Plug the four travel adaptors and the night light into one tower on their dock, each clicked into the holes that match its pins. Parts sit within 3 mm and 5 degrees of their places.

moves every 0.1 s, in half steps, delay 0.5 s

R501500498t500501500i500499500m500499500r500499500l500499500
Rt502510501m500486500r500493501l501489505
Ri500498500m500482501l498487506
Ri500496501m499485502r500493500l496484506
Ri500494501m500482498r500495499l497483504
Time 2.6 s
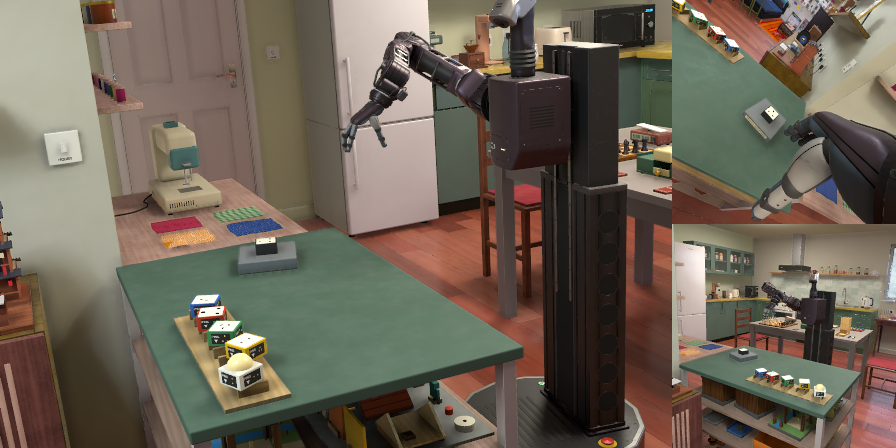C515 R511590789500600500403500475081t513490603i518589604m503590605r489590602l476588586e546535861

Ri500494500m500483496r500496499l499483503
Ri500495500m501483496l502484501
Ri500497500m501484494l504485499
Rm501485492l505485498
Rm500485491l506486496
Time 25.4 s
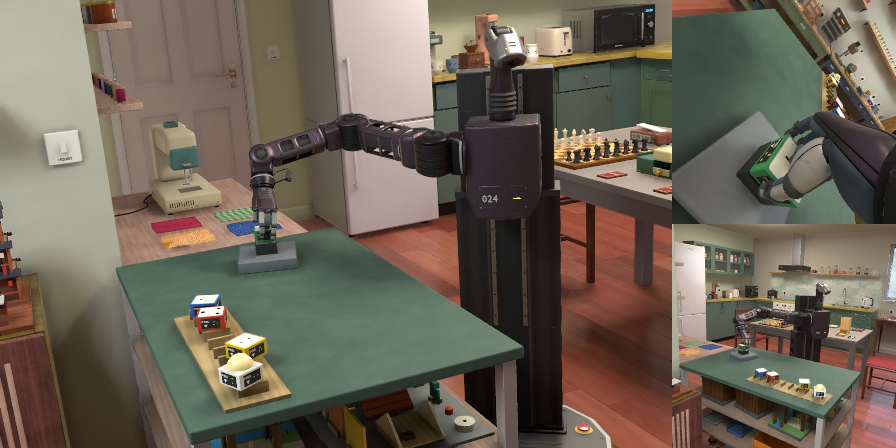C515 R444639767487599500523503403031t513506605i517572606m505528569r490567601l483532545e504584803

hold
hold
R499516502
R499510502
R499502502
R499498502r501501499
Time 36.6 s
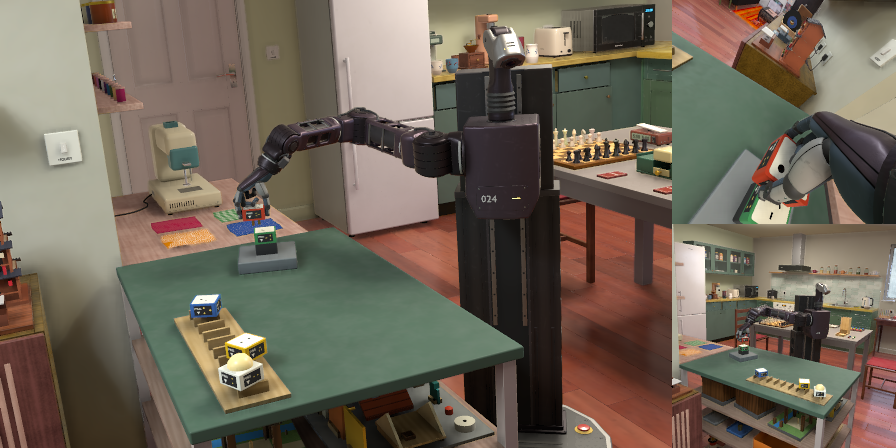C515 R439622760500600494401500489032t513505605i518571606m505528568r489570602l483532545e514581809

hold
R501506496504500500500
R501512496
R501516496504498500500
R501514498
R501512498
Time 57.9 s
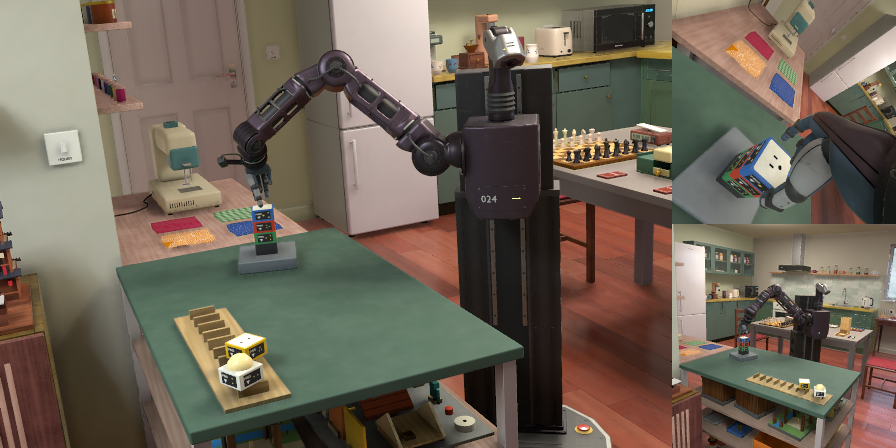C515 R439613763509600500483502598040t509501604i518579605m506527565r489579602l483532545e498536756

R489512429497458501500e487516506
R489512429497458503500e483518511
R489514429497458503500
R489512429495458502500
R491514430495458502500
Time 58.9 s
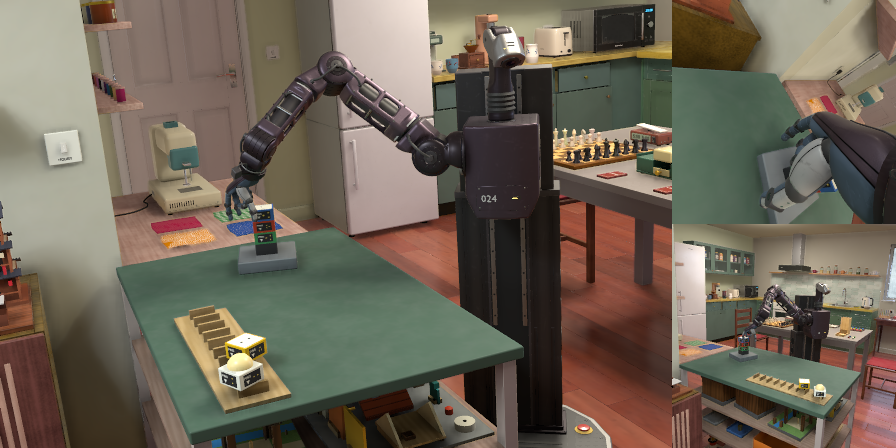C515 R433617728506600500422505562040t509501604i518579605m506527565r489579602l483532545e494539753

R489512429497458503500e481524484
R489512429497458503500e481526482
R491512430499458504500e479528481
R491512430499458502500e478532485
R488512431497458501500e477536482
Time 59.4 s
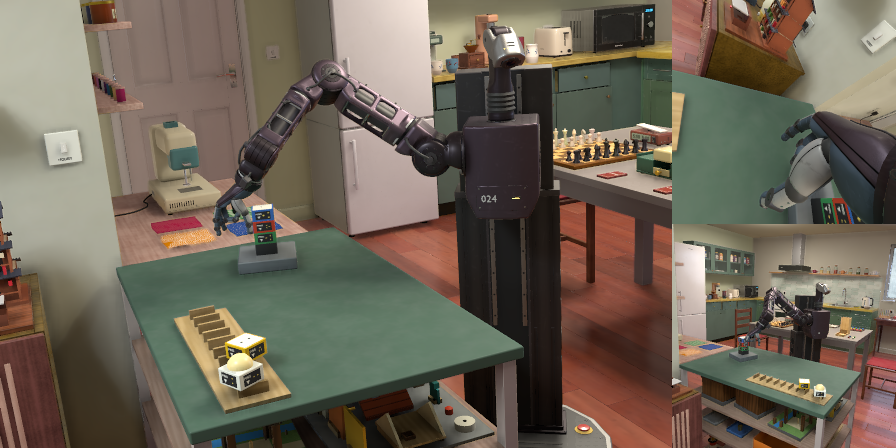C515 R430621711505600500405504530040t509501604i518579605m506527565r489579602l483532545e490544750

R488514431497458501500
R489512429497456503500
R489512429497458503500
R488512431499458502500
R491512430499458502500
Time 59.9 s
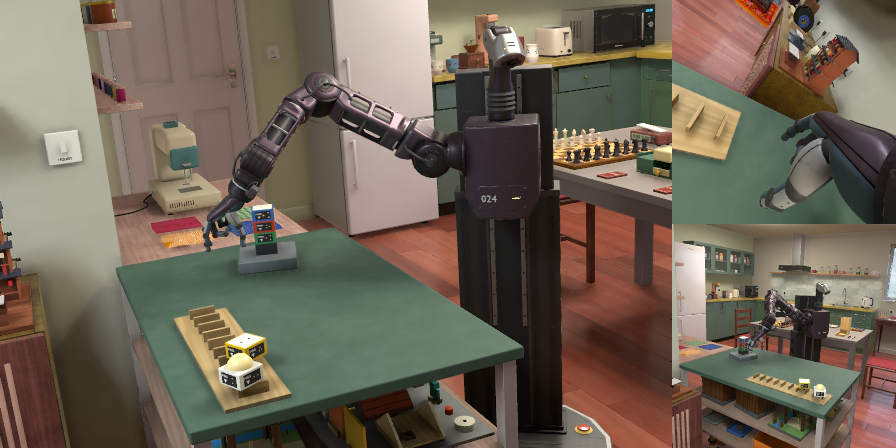C515 R427624693503600501400503494040t509501604i518579605m506527565r489579602l483532545e485551745

R489514429499458502500
R490514432497458503500
R490518436497460501500
R492520443499464502500
R495524457499474502500
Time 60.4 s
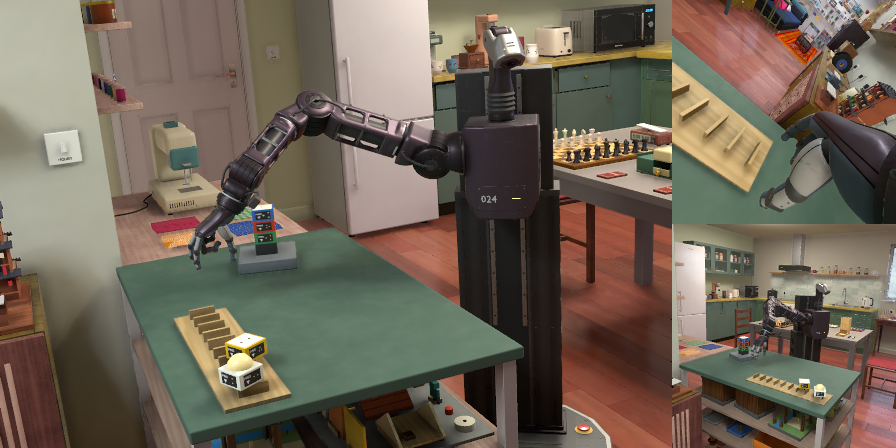C515 R423627676502600501409502459040t509501604i518579605m506527565r489579602l483532545e480561739

R498524473499484502500
R500516489
hold
hold
hold
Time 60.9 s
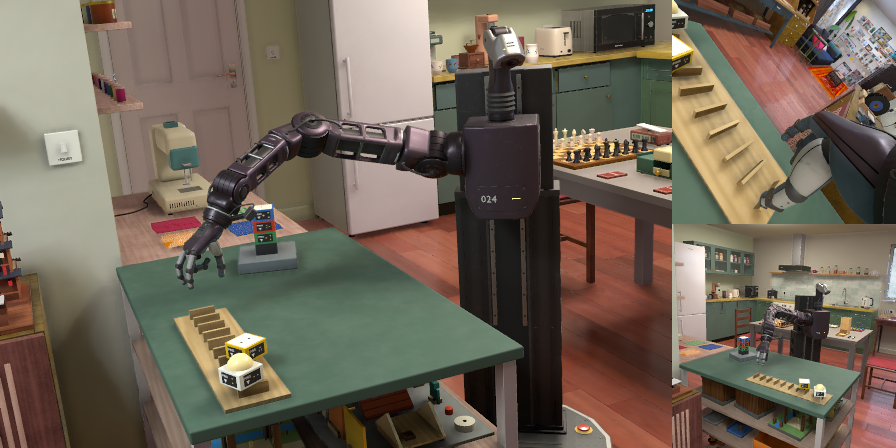C515 R421632661500600501426501433040t509501604i518579605m506527565r489579602l483532545e478572728

hold
R504498501
hold
R504496501
hold
R504498501
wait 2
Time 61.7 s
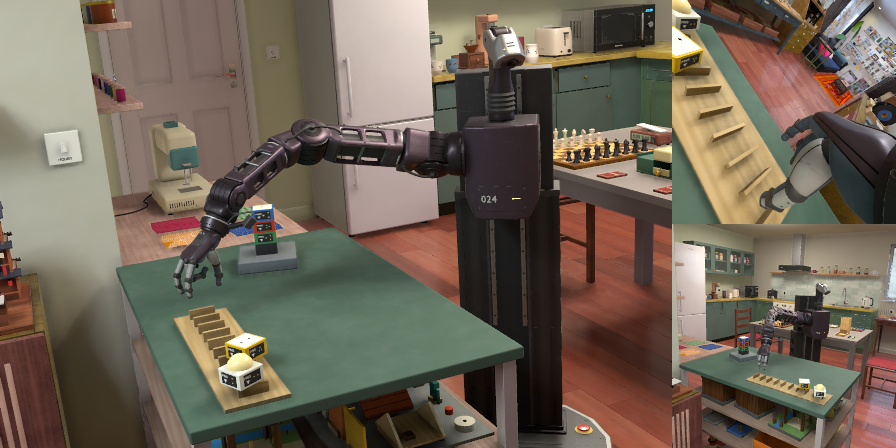C515 R420635659500600501428500431040t509501604i518579605m506527565r489579602l483532545e478573726

B503502502
B513509508
B526518516
B538527524
B544532529
B546534530
B543532528
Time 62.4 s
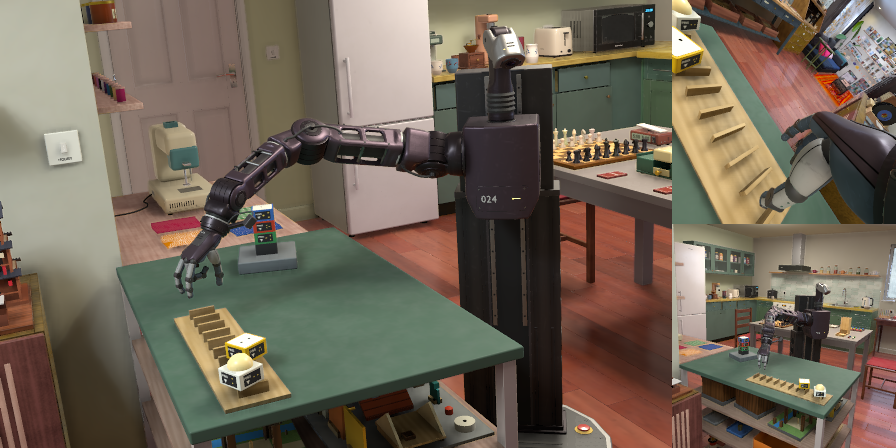C515 R421634659500600500428500430040t509501604i518579605m506527565r489579602l483532545e479573724

B535525522
B523516515
B510507507
hold
hold
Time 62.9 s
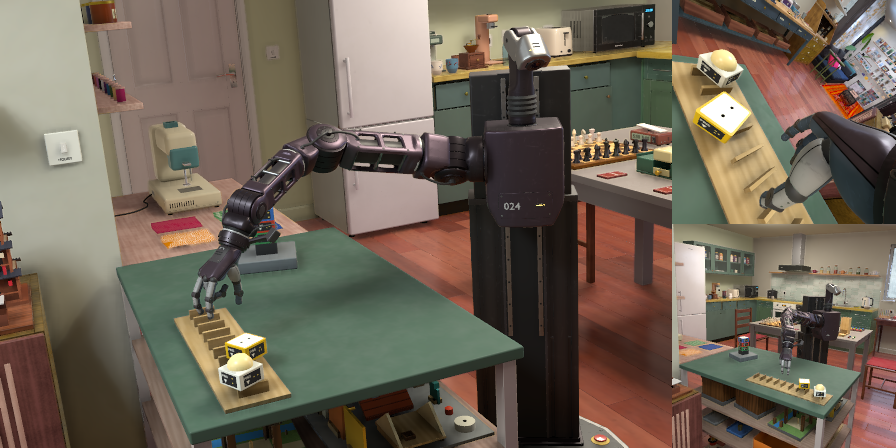C515 R440634620500600501435500424040t509501604i518579605m506527565r489579602l483532545e492573689

hold
hold
hold
hold
hold
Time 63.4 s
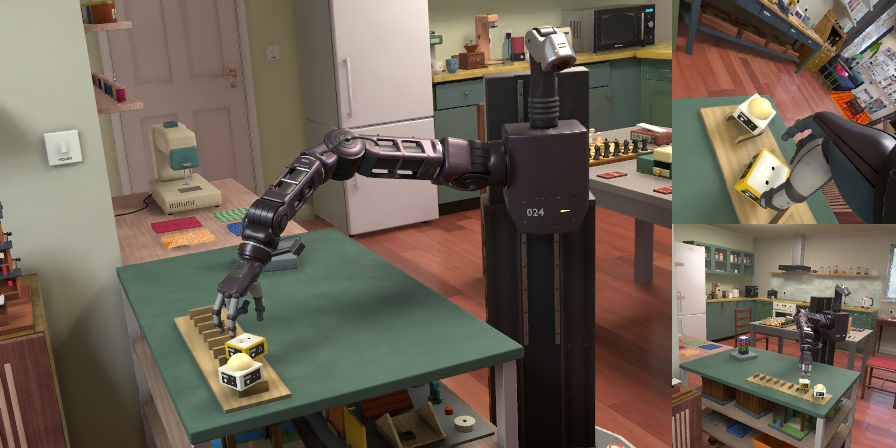C515 R448634606500600501438500422040t509501604i518579605m506527565r489579602l483532545e497573679

Rm499501504
hold
hold
Rm500500502
hold
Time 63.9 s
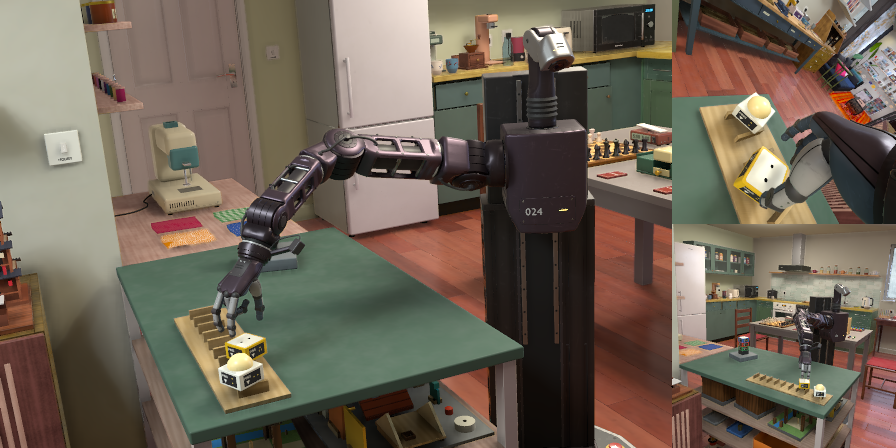C515 R449634605500600501438500422040t509501604i518579605m506527565r489579602l483532545e497573679

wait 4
R503508503
R503520503
R502532505
R501538503498500499500
R503540503
R503538503
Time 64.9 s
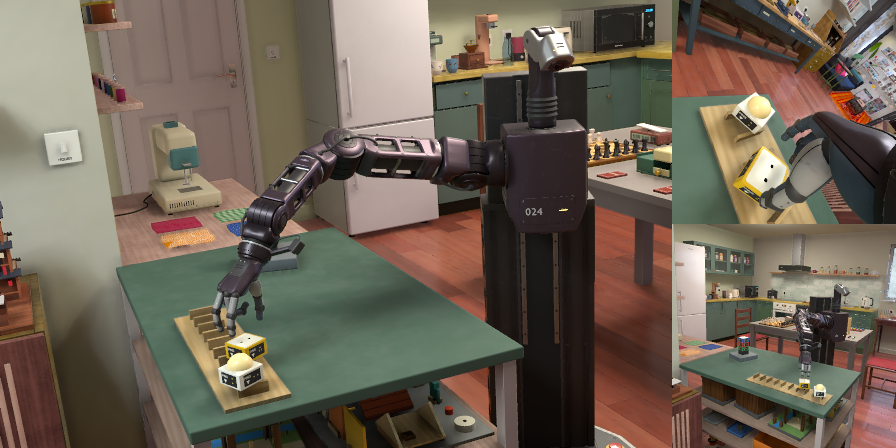C515 R449634605500600501438500422040t509501604i518579605m505528569r489579602l483532545e497573679

R503532503
R502524501
R502512501
hold
R504500501
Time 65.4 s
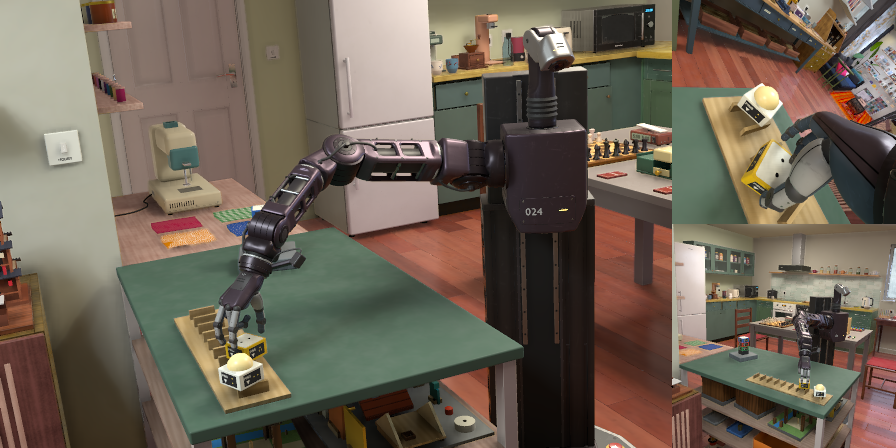C515 R449643606500600500438500422040t509501604i518579605m505528569r489579602l483532545e496577678

hold
Rm499501502
R504494501
R504484501
R502470501
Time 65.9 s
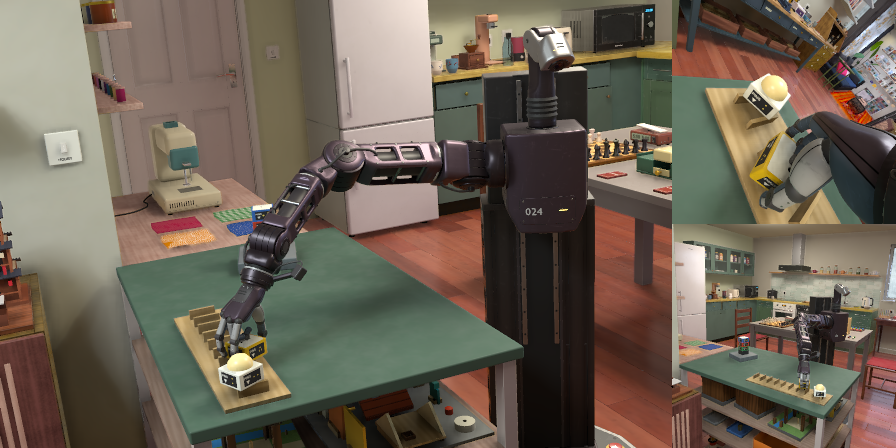C515 R449647606500600500438500422040t509501604i518579605m505528569r489579602l483532545e496579677

R502458501m501500500
R504454501m501499499
R503460503
R503472503
hold
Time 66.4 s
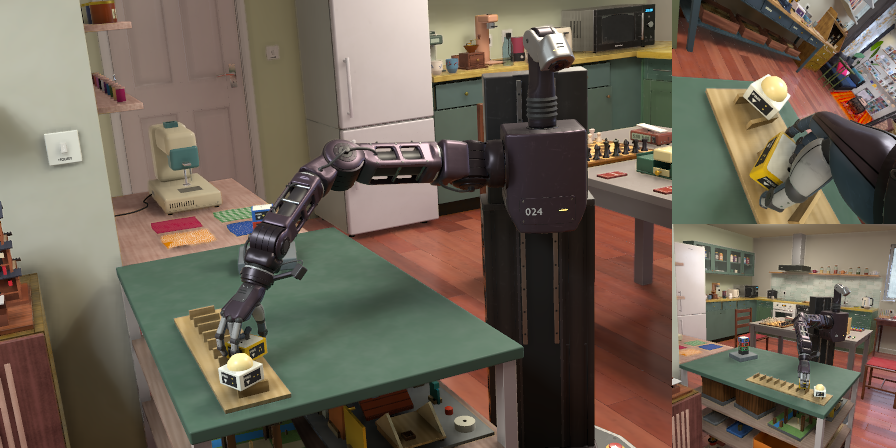C515 R449646606500600500438500422040t509501604i518579605m504529570r489579602l483532545e496578678

hold
hold
R503510499
R503524499
R502536501
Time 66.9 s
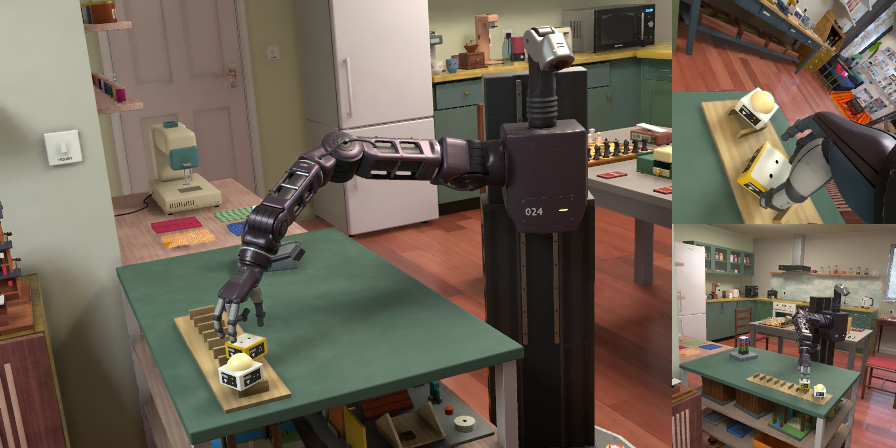C515 R449637606500600500437500422040t509501604i518579605m505528570r489579602l483532545e496574680

R502540501
R504536501
R504528501
R504516501
hold
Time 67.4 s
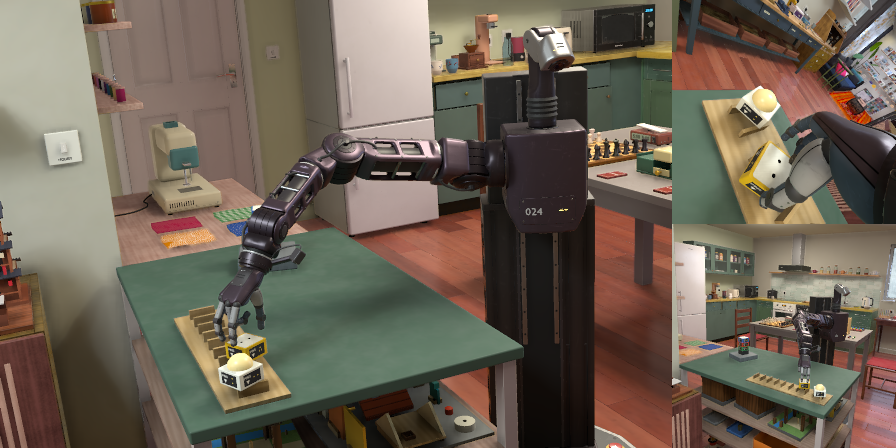C515 R449641606500600500438500422040t509501604i518579605m505528569r489579602l483532545e496576679

Rm500501500
hold
Rm499502501
R501494503m499501503
R502484501
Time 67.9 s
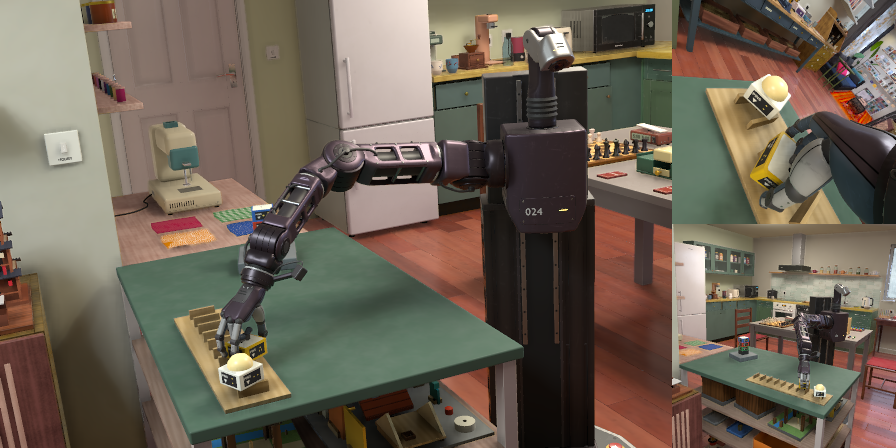C515 R449647606500600500438500422040t509501604i518579605m505527569r489579602l483532545e496579677

R502470501
R504456501m501499500
R503454503m501499499
R504460501m501499498
R504474501
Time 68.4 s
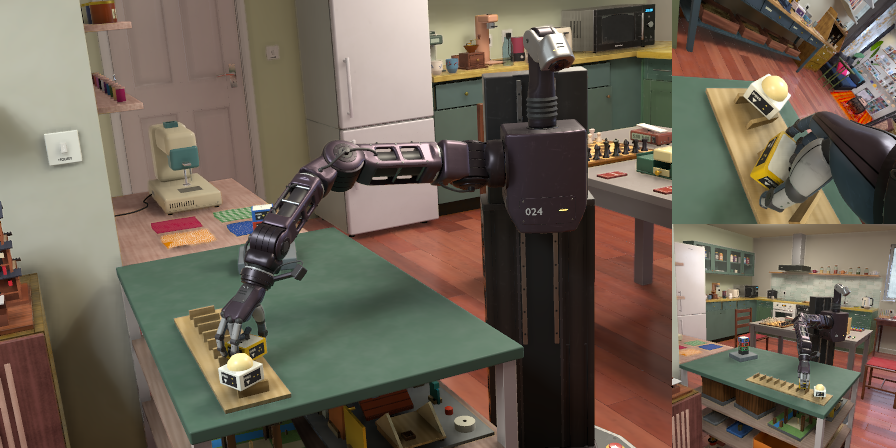C515 R449646606500600500438500422040t509501604i518579605m504529570r489579602l483532545e496579677

R504486501m500500499
hold
hold
hold
R502510501
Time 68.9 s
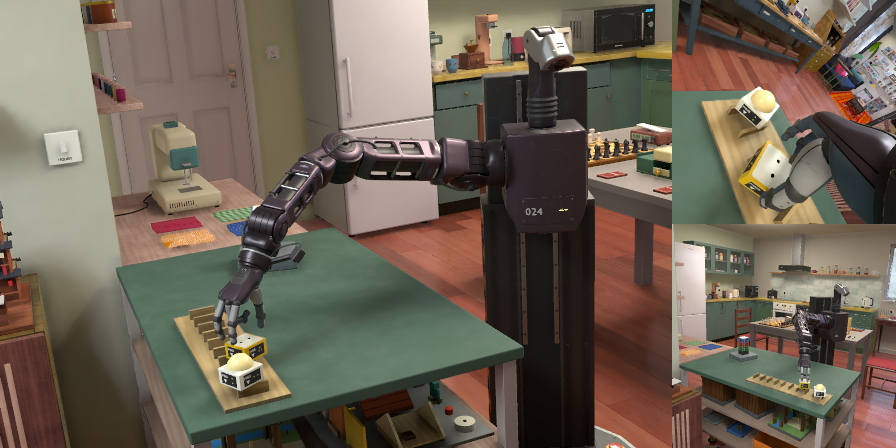C515 R449637606500600500437500422040t509501604i518579605m505528569r489579602l483532545e496575680

R502524501
R502536501
R502540501
R502536501
R502528501
R502516501499498502500
R504506501
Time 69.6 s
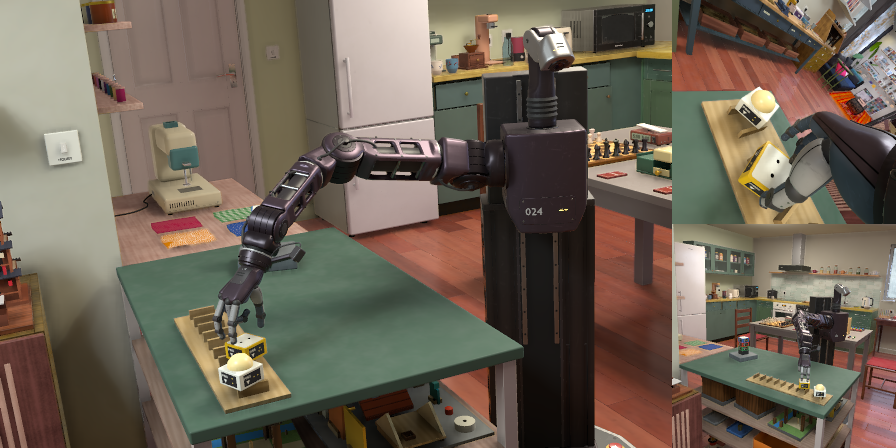C515 R449640606500600500438500422040t509501604i518579605m505528569r489579602l483532545e496576679

hold
Rm499500502
Rm499501502
Rt501508500i500493500m499501503r500493500
Rt501510501i500493501m500501503
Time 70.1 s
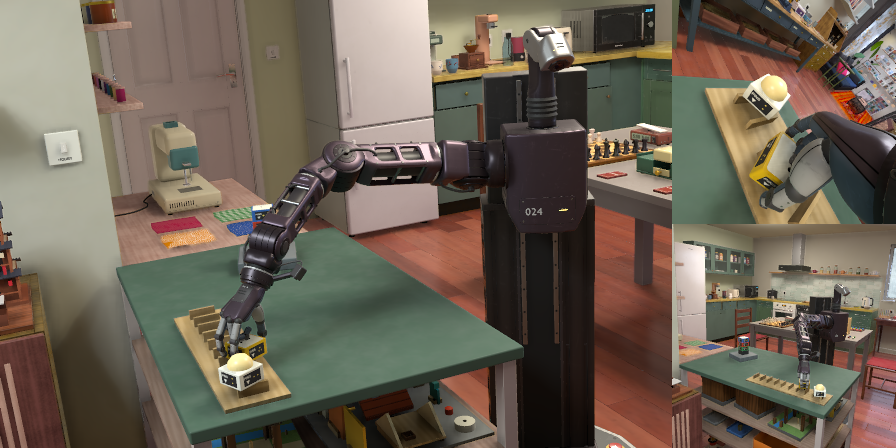C515 R448647606500600500438500421040t509501604i518579605m505528568r489579602l483532545e496579677

Ri500493500m501501503r500493500
Rt501507500i500495500r500495500
Rt500506500i500495500m501501502r500495500
Rt499506500i500493500m501501501
Rt499509500m500501500
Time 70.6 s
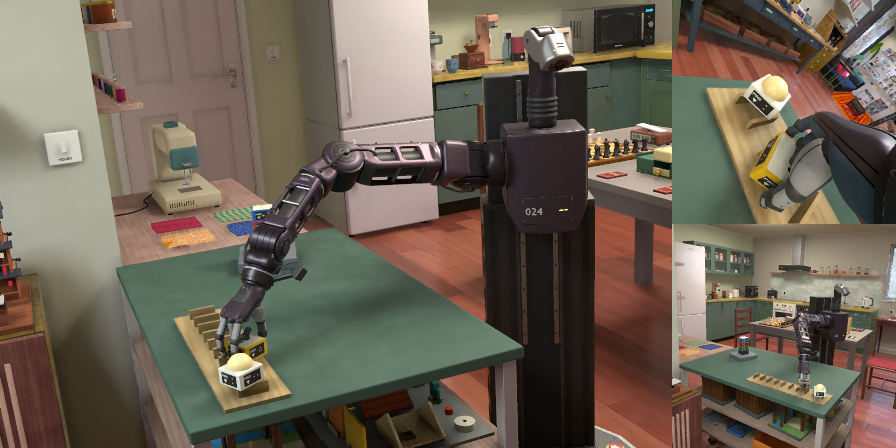C515 R449647606500600500438500421035t509504604i518575606m504528569r489576602l483532545e496579677

Rt500511500
Rm499500500
Rm499500500
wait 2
R502486501
R501470503500502500500
R497448518500508500500
R493438540500518500500e495458541
R485444565500528500500e494456555
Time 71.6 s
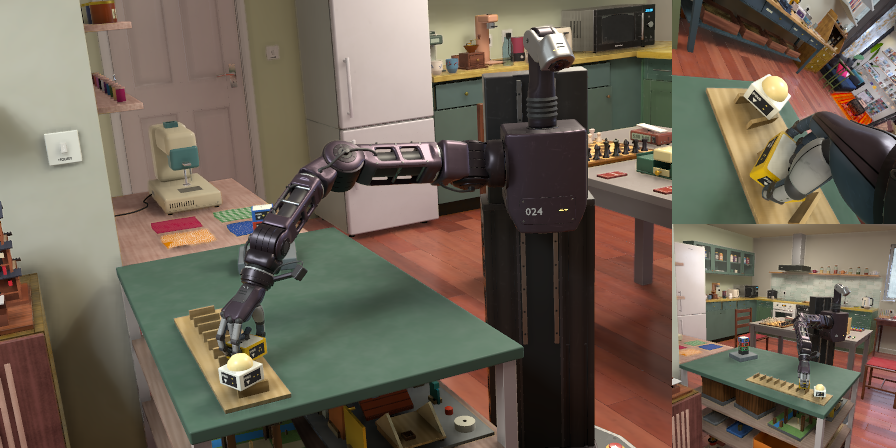C515 R449647606500600500438500421030t509507605i518572606m504528569r489572602l483532545e496579677

R480458585500536500500
R478472596500540500500
R476476596500542500500
R478478596500544500500e504468557
R478476596502544501500e510458545
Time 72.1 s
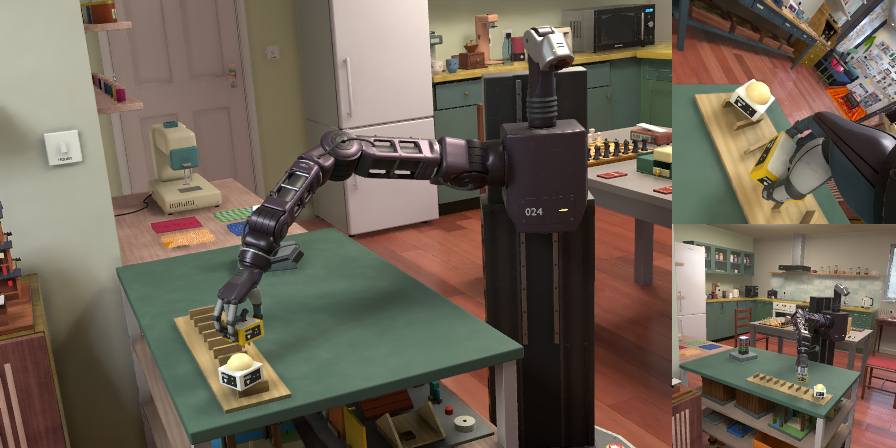C515 R446636612500600500430500429030t509507605i518572606m504528569r489572602l483532545e495572685

R479474597502542501500e515454538
R479474597503542499500e517456533
R481474598503542499500
R484474597502544501500
R486474597502544501500
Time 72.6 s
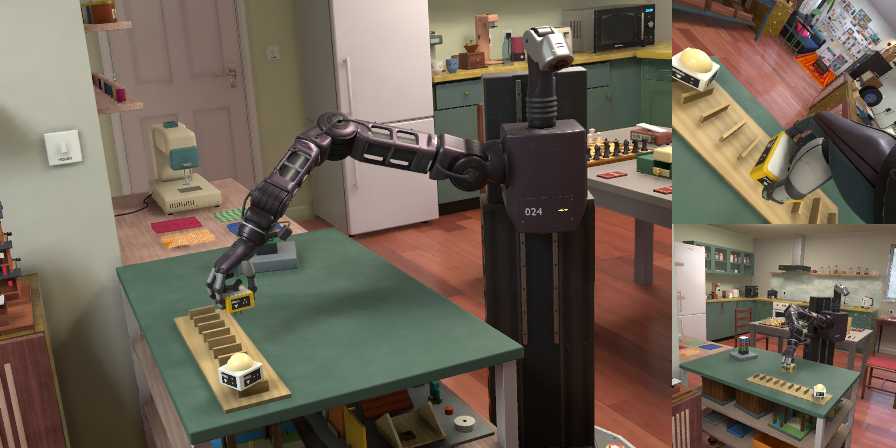C515 R440631636500600499409499458030t509507605i518572606m504528569r489572602l483532545e495564701

R486474597502542501500
R488474598502542501500
R489476599500542500500
R494476598500542500500e518474520
R494476598500542500500e519476518
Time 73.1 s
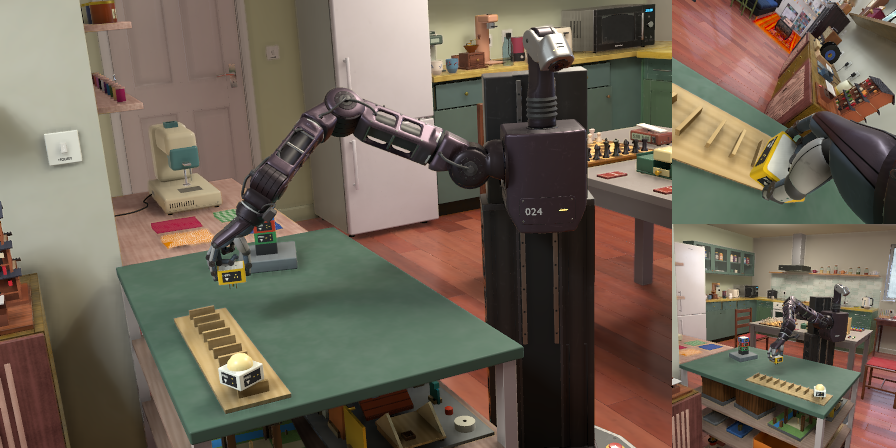C515 R435625660500600499400500493030t509507605i518572606m504528569r489572602l483532545e500553709

R497474597502542501500
R498476598503542499500
R502476600503542499500
R504476600500542500500
R506476601500542500500
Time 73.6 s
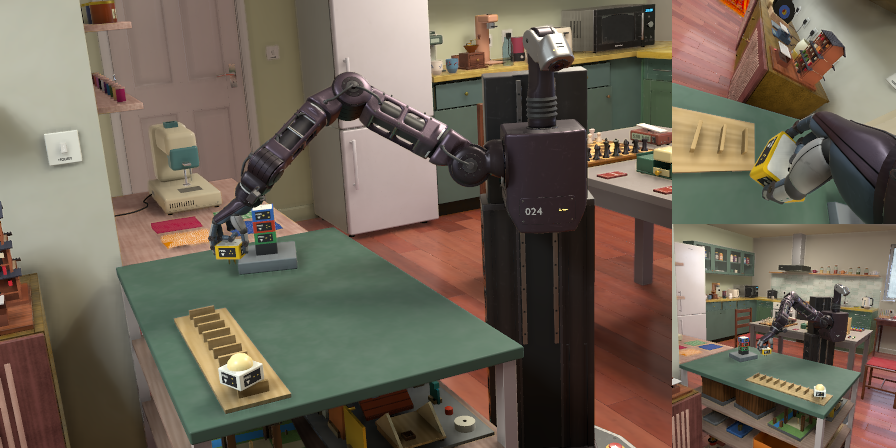C515 R433619684500600499404500528030t509507605i518572606m504528569r489572602l483532545e505546716

R508476602500542500500
R508476600503542499500
R511476599503542499500
R511476599502542501500e505500515
R513476599500542500500e503502514
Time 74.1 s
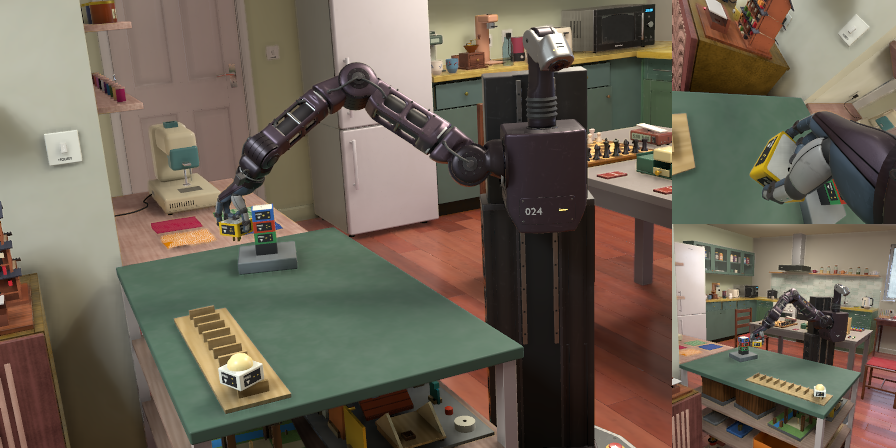C515 R432614709500600498420501560030t509507605i518572606m504528569r489572602l483532545e509543722

R514476602500542500500
R516476603501542498500
R517476601503542499500
R517480599503542499500
R518492593502538501500
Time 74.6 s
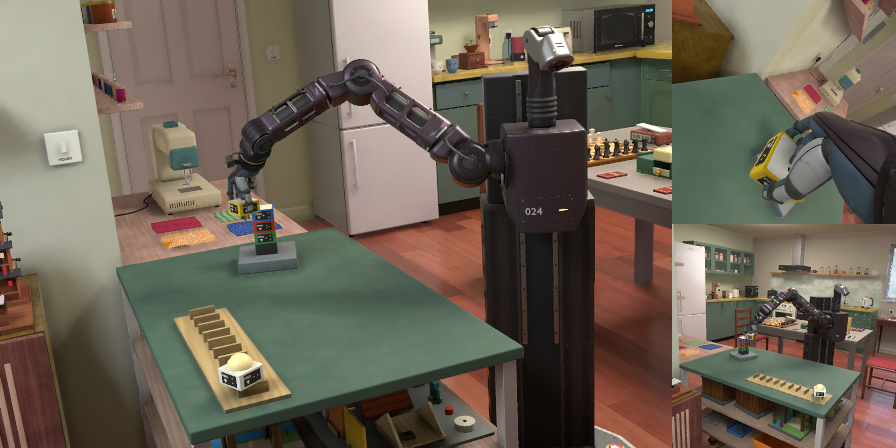C515 R435608735500600499447501585030t509507605i518572606m504528569r489572602l483532545e512542727

R515508579500532500500
R510522551502522501500
R506530524
R503520503502504501500
R503508497
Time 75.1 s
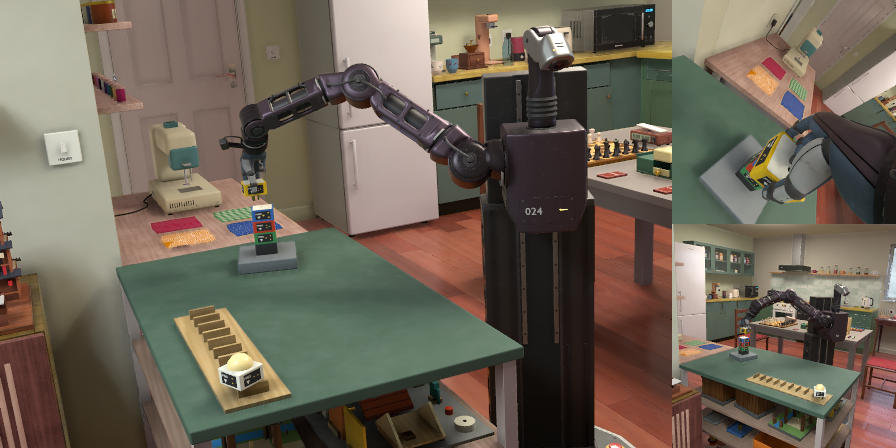C515 R438604760500600499479501598030t509507605i518572606m504528569r489572602l483532545e511546733

hold
R503498499
hold
R503502497
R505508498501500498500
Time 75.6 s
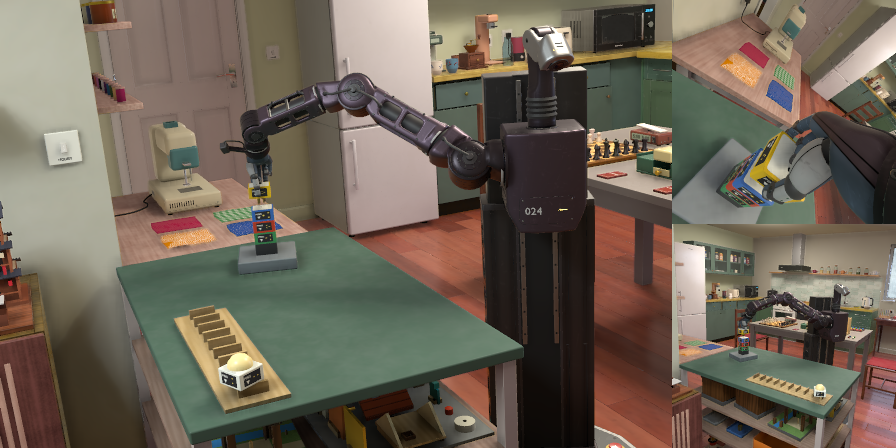C515 R439609767500600499490501599030t509507605i518572606m504528569r489572602l483532545e509550736

R505512498
R503512499
R503512499
R503510497
R503508497
Rm501499501
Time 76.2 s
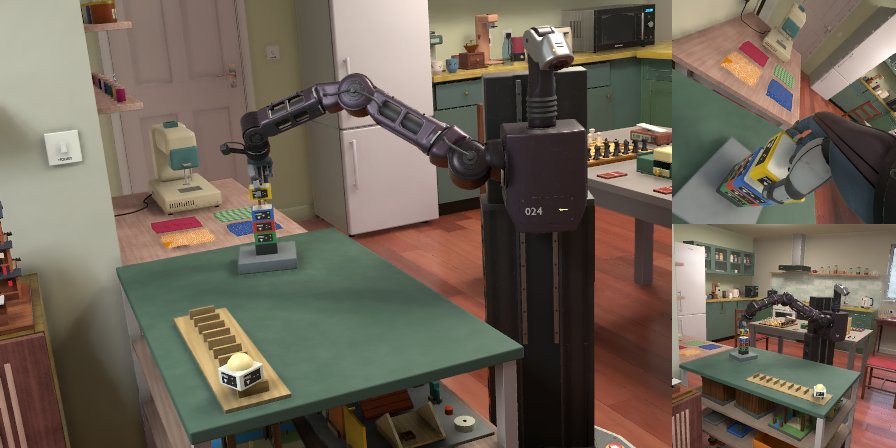C515 R440611767500600499490501599030t509507605i518572606m504528569r489572602l483532545e509551736

hold
hold
R500498494m501500502
R500492494m500500502
R502496494m499501502
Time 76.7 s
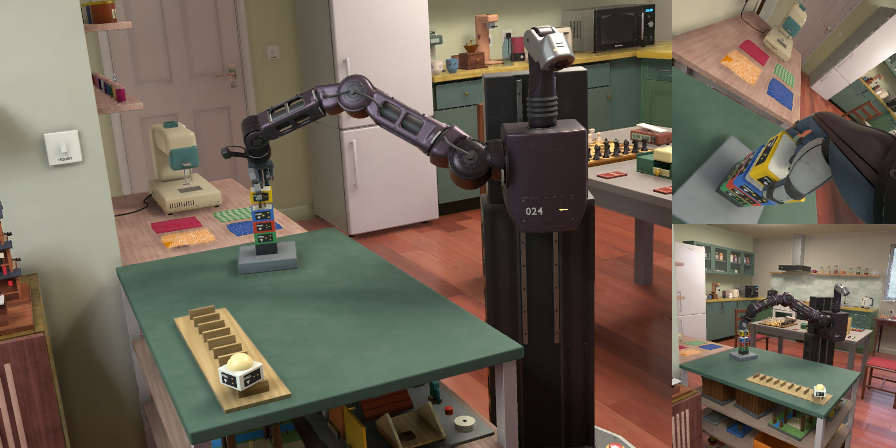C515 R440612767500600499490501599030t510507605i518572606m505528568r489572602l483532545e509551736

R503500497
R503504497
R503506497
R503506497
Rm500501498
Rm501501498
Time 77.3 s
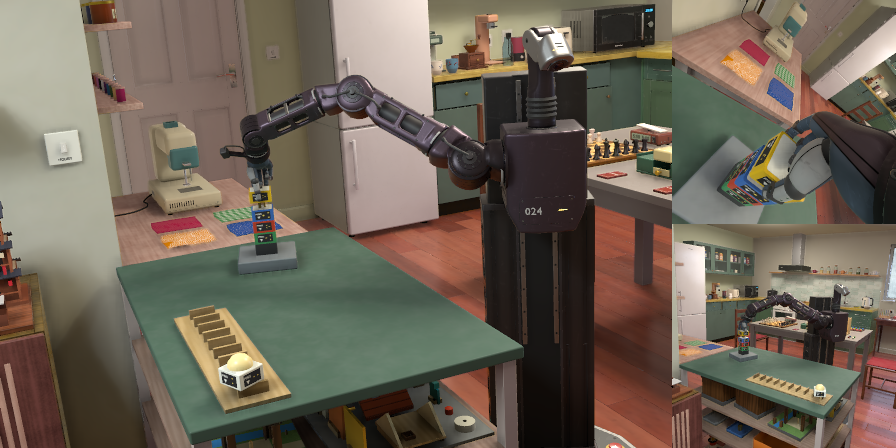C515 R440612767501600499490501599029t510507605i518572606m505527570r489572602l483532545e509551736

hold
hold
R501506496m500499501
R501512496
R501518496
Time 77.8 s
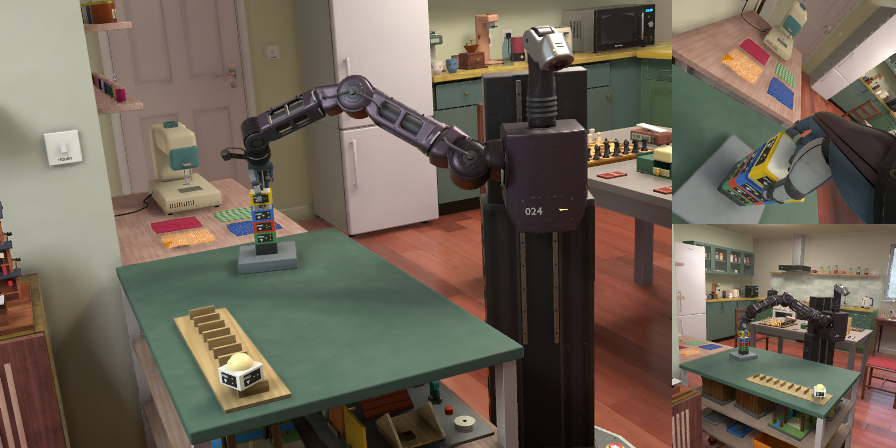C515 R440613767500600499490501599030t510507605i518572606m505529568r489572602l483532545e509551736

R501524496m499500501
R501528498
R501526496m499501502
R501530496m499501503
R500534496m500502505
hold
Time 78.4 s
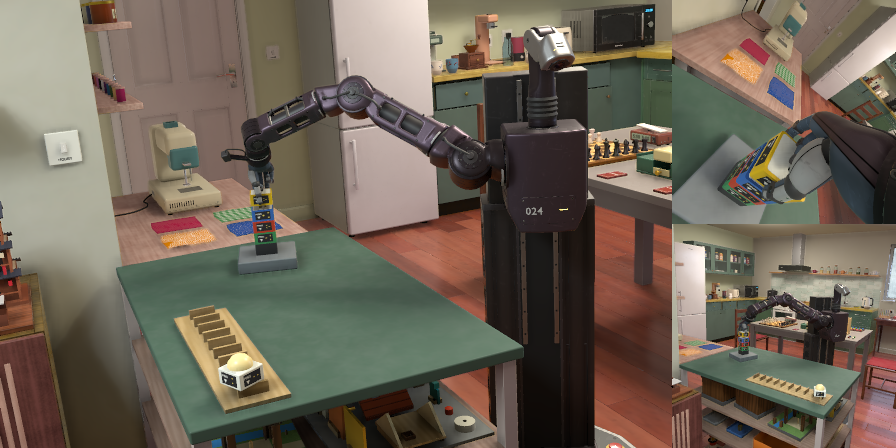C515 R440615767500600499490501599030t510508605i518572606m505528569r489572602l483532545e508552736

hold
R500518496
R500510496
R500504496
R500498496
